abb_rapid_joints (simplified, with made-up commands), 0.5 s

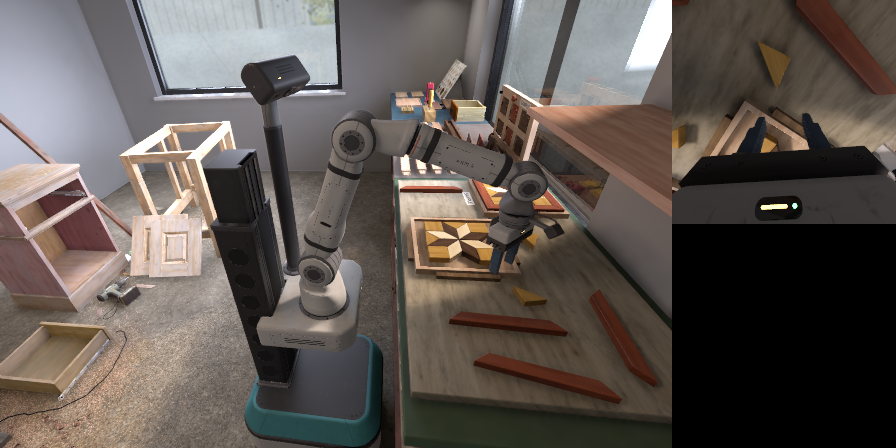R joints 7 12 97 0 71 -139, 538 -60 94, 0 0 -100, -74 -67 0, 52. Torso joints 248. Base. Camera 247 -730 630, -15 83 -54, 99 14 -5
MoveAbsJ [7.1,11.7,97.3,0.0,70.7,-139.3], v10, fine, tool0;
g_MoveTo 51.7;
Set_torso [248.3];
Set_base [0.0,0.0,0.0];

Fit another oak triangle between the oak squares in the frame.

MoveAbsJ [12.4,20.5,87.4,0.0,71.4,-159.6], v200, fine, tool0;
